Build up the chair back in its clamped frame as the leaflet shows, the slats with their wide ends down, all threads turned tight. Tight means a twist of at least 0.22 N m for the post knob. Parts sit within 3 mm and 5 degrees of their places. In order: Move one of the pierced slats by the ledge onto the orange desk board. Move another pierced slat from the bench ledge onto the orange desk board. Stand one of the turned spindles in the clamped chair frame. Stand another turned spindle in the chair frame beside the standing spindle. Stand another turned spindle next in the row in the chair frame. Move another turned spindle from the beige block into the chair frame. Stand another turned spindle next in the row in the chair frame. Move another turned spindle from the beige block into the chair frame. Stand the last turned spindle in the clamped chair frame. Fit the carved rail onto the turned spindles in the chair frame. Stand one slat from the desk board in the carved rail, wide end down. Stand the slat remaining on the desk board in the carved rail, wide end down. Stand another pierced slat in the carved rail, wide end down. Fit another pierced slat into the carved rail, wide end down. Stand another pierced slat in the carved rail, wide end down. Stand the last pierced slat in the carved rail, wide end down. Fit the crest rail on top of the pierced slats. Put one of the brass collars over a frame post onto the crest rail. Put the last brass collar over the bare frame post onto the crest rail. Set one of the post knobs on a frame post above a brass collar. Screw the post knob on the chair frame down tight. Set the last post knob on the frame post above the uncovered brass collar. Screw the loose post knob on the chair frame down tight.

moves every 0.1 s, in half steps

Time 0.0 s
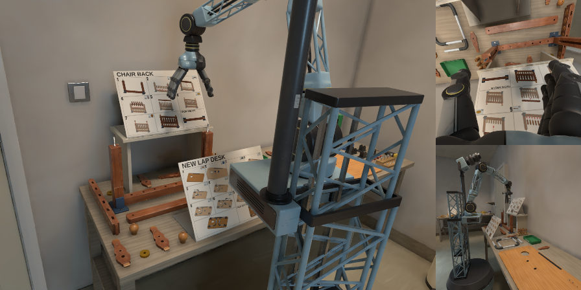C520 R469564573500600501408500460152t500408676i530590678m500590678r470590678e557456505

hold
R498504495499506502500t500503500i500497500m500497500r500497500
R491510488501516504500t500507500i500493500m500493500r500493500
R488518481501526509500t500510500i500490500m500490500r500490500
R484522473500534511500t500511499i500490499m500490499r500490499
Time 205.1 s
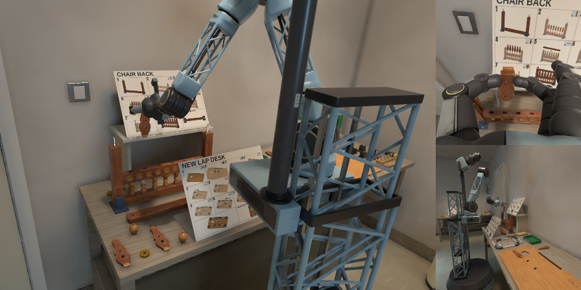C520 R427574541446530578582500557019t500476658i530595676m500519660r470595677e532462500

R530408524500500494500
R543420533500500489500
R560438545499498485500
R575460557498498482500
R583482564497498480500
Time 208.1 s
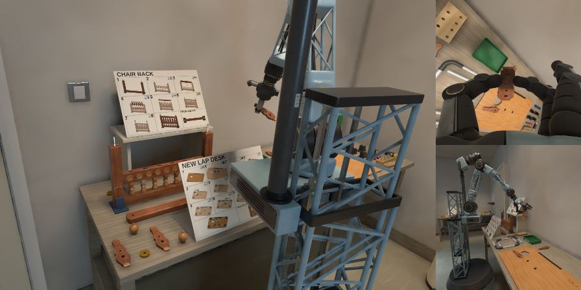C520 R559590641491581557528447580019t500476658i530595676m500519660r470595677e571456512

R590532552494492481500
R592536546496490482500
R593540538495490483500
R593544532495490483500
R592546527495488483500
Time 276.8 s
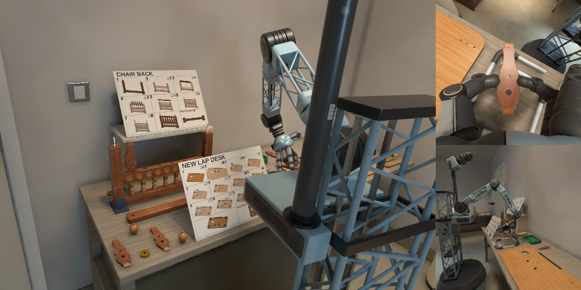C520 R601655589547578458449485415032t500471658i530620661m500527661r470623659e553510549

R424570481501494504500e463534508
R431566492505500504500e467536509
R440560502507504505500e471536509
R448552509509508503500e479532510
R457544514510510502500e486528510
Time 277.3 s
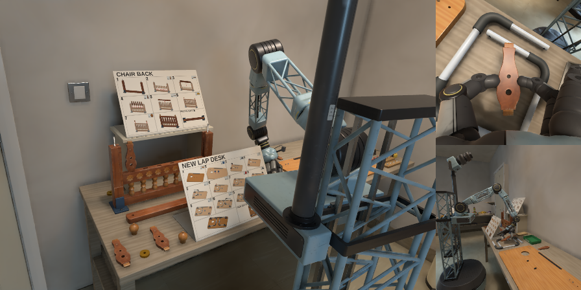C520 R583673588545581461449488415032t500471658i530620661m500527661r470623659e544520551

R476540508508506503500e490526509
R492534504e497522509
R500520500
hold
hold
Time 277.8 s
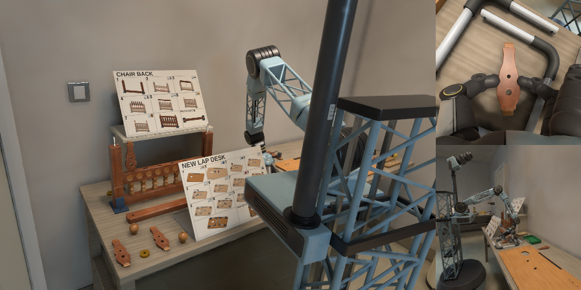C520 R580680589543582463447490416032t500471658i530620661m500527661r470623659e543525553

hold
R500500500
R500502500
R500504500
R500506500
R500508500
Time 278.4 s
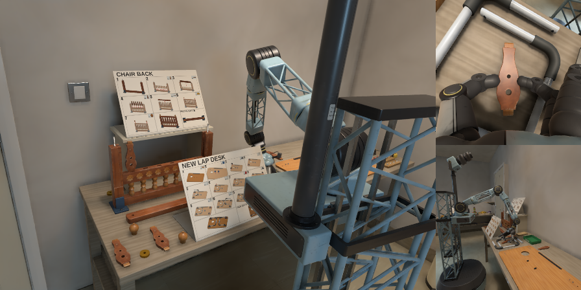C520 R579681589543582463447490416032t500471658i530620661m500527661r470623659e543525554

R500508500
R500506500
R500500500i500503497
hold
hold
hold
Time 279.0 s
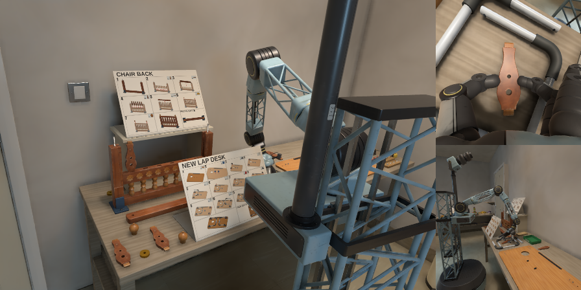C520 R579682589543582463447490416032t500472658i530619662m500527661r470623659e543526554

hold
Ri500503497
Rt500506497i500503498m500491496
Rt500502499i500501499m500497499
R501500498500502500500t500499500i500501499m500501500
hold
R500500500500498500500t500498500i500499501m500501500
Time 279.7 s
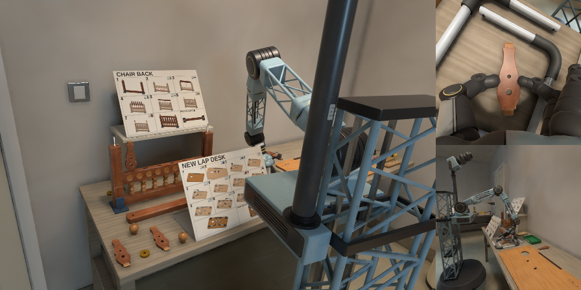C520 R580682589543582463446490416034t500471657i530619662m500528661r470623659e543526554

Rt500498500i500500501m500502500
R500498500500500500500t500496500i500499501m500504500
R500486500t500493500i500501499m500506499r500501499
R500474500t500494500i500504496m500504499
R500470500t500496500i500505495r500502498
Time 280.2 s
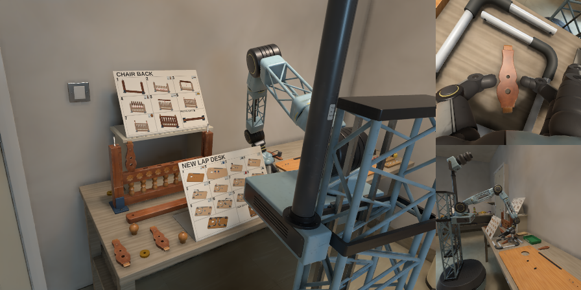C520 R579678589543582463447490416045t500465657i530618663m500533660r470622659e543523553

R500474500i500505496
R500486500t500500501i500503497
Ri500504497r500503497
Ri500505496
Ri500505496
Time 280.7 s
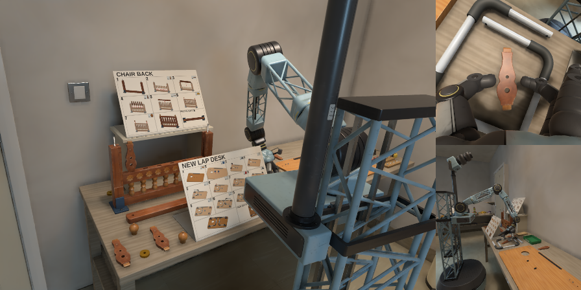C520 R579675589543582463447490416046t500464658i530621660m500534660r470622659e544521552

R502498501i500505495m500498500
R505498498505500508500t500503500m500495500r500503497
R508498495513502517500i500502498
R514496490519502524500
R517496489521502529500t500502499m500498499r500503497
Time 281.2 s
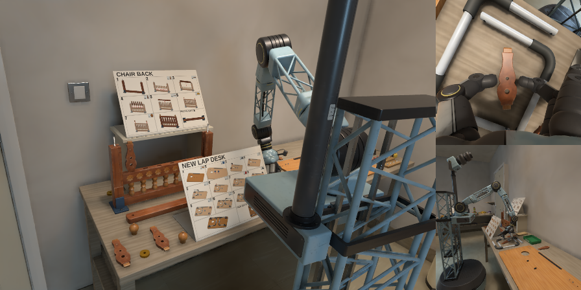C520 R581675588531591472448491415039t500467658i530622660m500529660r470621660e551513550

R517496487521502531500t500505499i500501499m500495498r500501499e583440488
R519496490523500532500t500501500i500503497m500499500r500504497e588446487
R516496491521500529500t500501500i500504496m500501500r500505496e598452489
R514496490518502526500m500502501e603462491
R514498492516502525500r500502498e603472491
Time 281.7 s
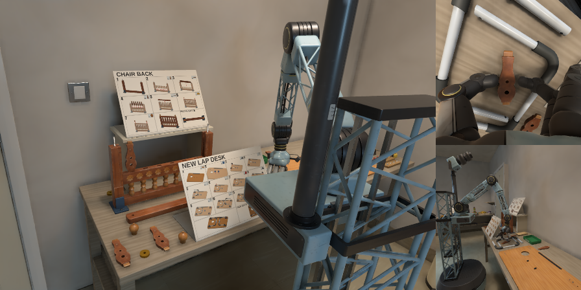C520 R585675585506599489449494414036t500469658i530621660m500528660r470624658e574500547

R511498493515502523500e608478490
R511498493514500520500e608484490
R513498494514500520500e606490490
R511498493512500519500e609496487
R511498493512500519500e612502485
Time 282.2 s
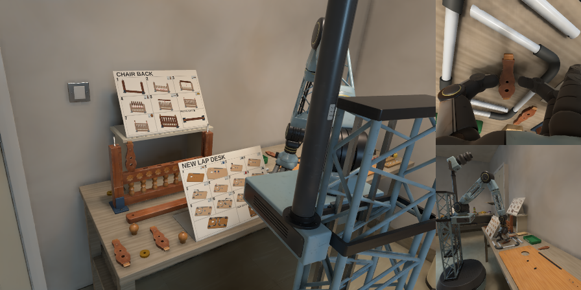C520 R588675584489599502450496414036t500469658i530621660m500528660r470623659e601496544

R510500495512500519500e612506483
R508500495511502517500r500503497e614512480
R508500495511502517500e613518477
R509500493511500517500e610522474
R508500496508500514500e592520476
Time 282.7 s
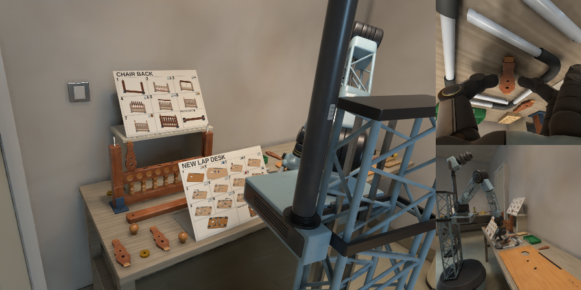C520 R590675582475596512449497414036t500469658i530621660m500528660r470622659e629499539

R505500498504500508500
hold
R498500499
hold
R500508500
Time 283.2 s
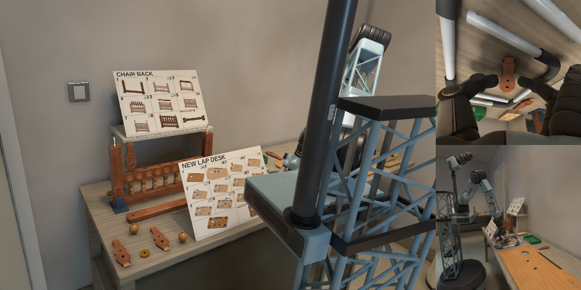C520 R590675582472595513449497414036t500469658i530621660m500528660r470622659e635501537

R501524498502500501500
R501536496
R501536496
R501526498
R501514498
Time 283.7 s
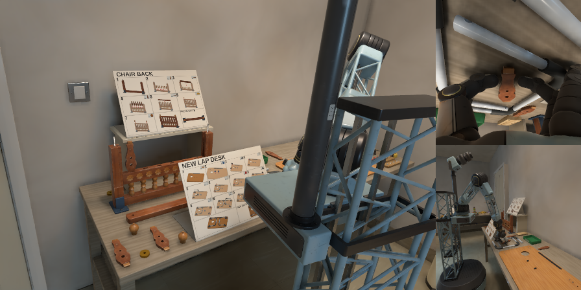C520 R590683582472595513450497414036t500469658i530621660m500528660r470622659e638508541

hold
Ri500506494
Ri500507494
hold
R500502500i500503497
R500506500i500499501
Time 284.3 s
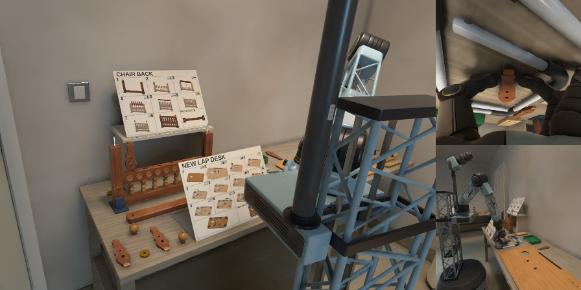C520 R590683582472595513449497414036t500469658i530627655m500528660r470622659e638508541

R500508500
R500500500i500498502
Rt500500501i500499500
Ri500499501
hold
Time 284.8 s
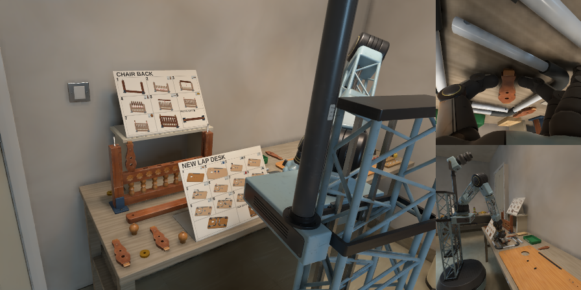C520 R590683582472595513450497414036t500469657i530625656m500528660r470622659e638508542

hold
Rt500500501
Rr500502498
Rt500504500m500496500
Rt500507500m500493500
Rt500510500m500490500
Rt500510500m500489500
